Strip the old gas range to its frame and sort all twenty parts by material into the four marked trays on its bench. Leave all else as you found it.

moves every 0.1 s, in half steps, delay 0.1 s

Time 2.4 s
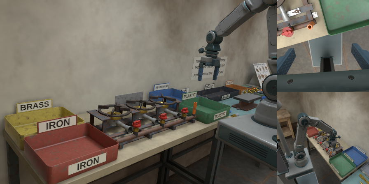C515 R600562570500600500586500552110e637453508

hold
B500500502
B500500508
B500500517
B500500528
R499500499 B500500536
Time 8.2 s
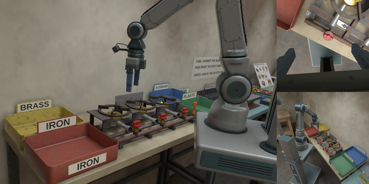C515 R498562493500600500526500597110e568453473

B500500435
B500500445
B500500457
R499500498 B500500470
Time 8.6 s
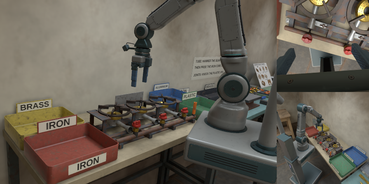C515 R505562513500600500544500590110e570453480

B500500483
hold
R499500498
hold
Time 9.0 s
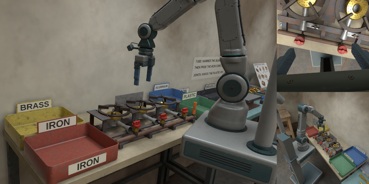C515 R508562519500600500549500587110e571453482

hold
hold
E499500
E484500
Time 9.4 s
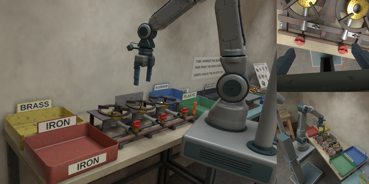C515 R508562518500600500549500587110e571453482

E455501
E420501
E391501
E379501
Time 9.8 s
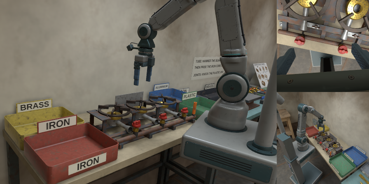C515 R508562518500600500549500587110e571453482

E387501
E415501
hold
hold
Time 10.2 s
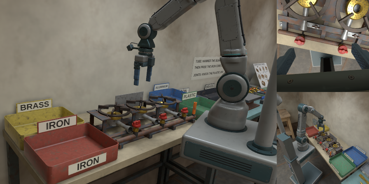C515 R508562518500600500549500587110e571453482

hold
hold
hold
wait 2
R515500521500494500500
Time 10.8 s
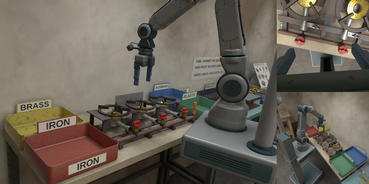C515 R508562518500600500549500587110e571453482

R532502543500488500460
R550512568500484500460
R557526582500482500460
R562536590500482500461
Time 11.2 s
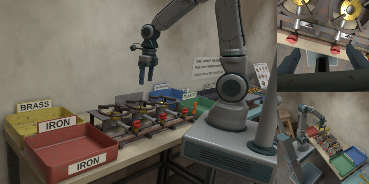C515 R514562526500600500542500591073e572453484

R562540590500482500500
R565540589500484500500
R563540588503484499500
R563542588503484499500
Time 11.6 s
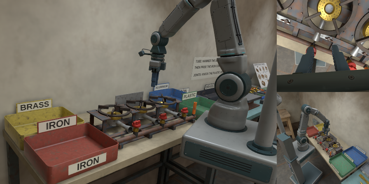C515 R526570544500600499531501595034e570455492

R563542588501484498500
R565542589500484500500
R562540590500484500500
R563540588502482501500
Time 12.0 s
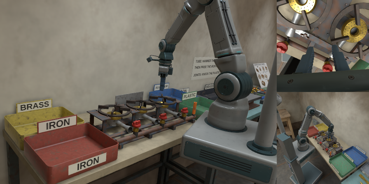C515 R539579562500600499520501598034e568459505

R562540587503482499500
R554536576501482498500
R542528558500484500500
R524516534
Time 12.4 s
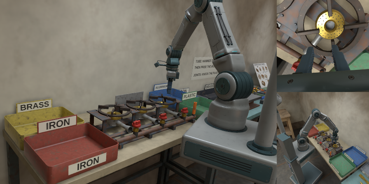C515 R551587579500600500508500600034e570466519

hold
hold
hold
hold
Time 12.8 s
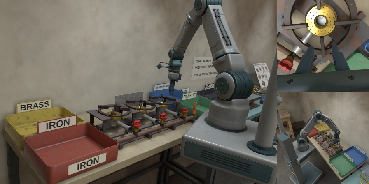C515 R554589583500600500504500600034e571468523

R500512500501500498500
R498526499
R499538497
R501542498
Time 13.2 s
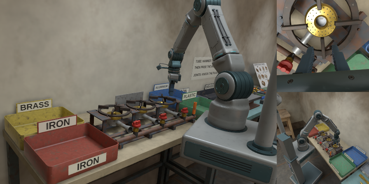C515 R554591583500600500504500600034e570469524

R503534499
R500524500
R499512502
hold
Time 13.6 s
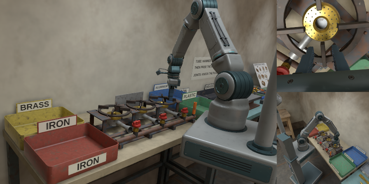C515 R554598583500600500504500600034e569472527

hold
R498498499500500500466
hold
hold
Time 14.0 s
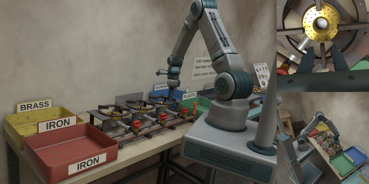C515 R554599583500600500504500600019e569473528

hold
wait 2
R499476497
R494454491
R472442469
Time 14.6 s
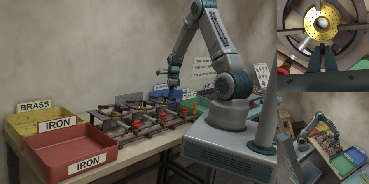C515 R554597583501600500504500600007e569472527

R452448440
R436464421
R429478414
R428490411
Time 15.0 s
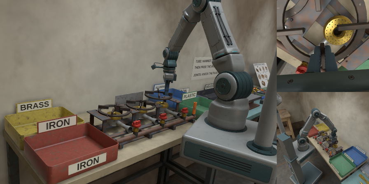C515 R544588570501600500504500600007e568465516

R426494410
R427494408
R426494410
R428496411
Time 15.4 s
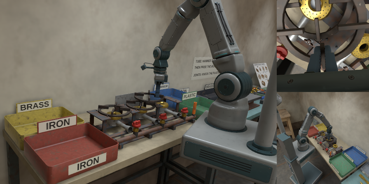C515 R530587552502600500504500600007e563462506

R427496413
R428494411
R428494411
R426496410
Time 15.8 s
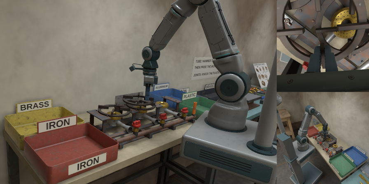C515 R515587534502600500504500600007e558461498

R426496410
R426494410
R428494411e470506458
R428494411500500504500
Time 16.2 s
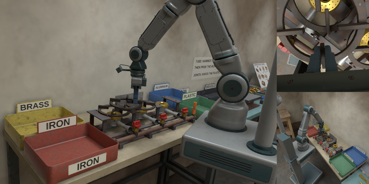C515 R500587516502600500504500600007e552461490

R428496411
R428494411
R428494411
R426494410
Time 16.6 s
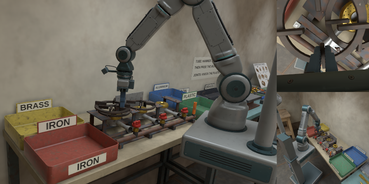C515 R486586498501600500504500600007e545463482

R428496411
R428494411
R428494411
R426496410
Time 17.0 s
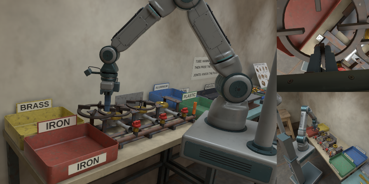C515 R471586480501600500504500600007e537468474

R428502411
R430514415
R434530420
R442556429
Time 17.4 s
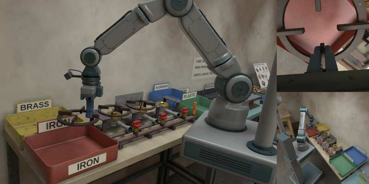C515 R457588462501600500504500600007e528475466

R451576442
R467594458
R478602475
R490602487
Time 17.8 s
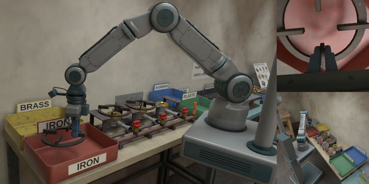C515 R448605451501600500504500600007e517489460

R494592494
R498564499
R501536503501500503522
R501510503
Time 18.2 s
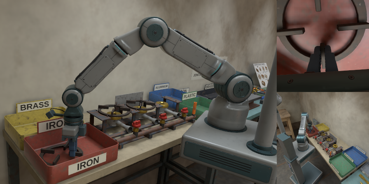C515 R447622449501600500504500600007e510502458

hold
hold
hold
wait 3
R500470500
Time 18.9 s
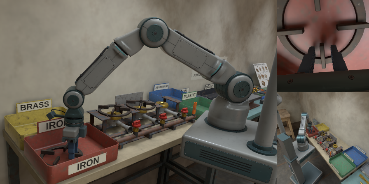C515 R447623449500600500504500600029e509502457

R501436503
R506404509
R516396519500500500504
R528396538
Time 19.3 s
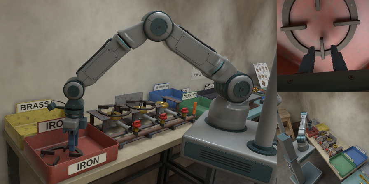C515 R447612450500600500504500600029e513495458

R541410556e554426526
R555432574499500497500e553434532
R563456585
R568478596
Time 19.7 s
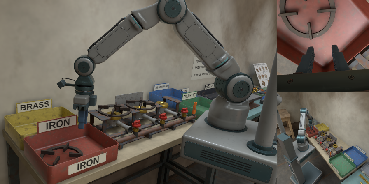C515 R455594460500600500504500600033e524480464

R571490598
R571496598
R570498597
R570498597
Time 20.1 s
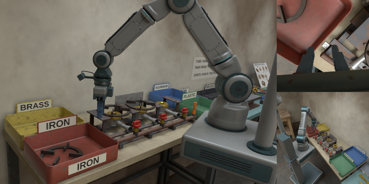C515 R469590480500600500504500600033e533471473

R571498598
R572496596
R572498596
R570498597
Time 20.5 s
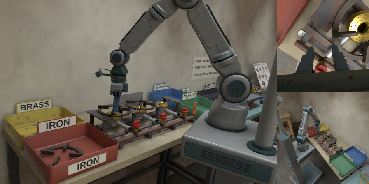C515 R483590499500600500504500600033e541466483

R570498597
R570498597
R571498598
R571498598
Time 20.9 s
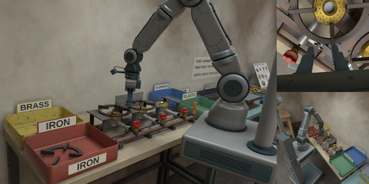C515 R497590519500600500504500600033e548464492

R572498596
R571496595
R569496594
R561498584
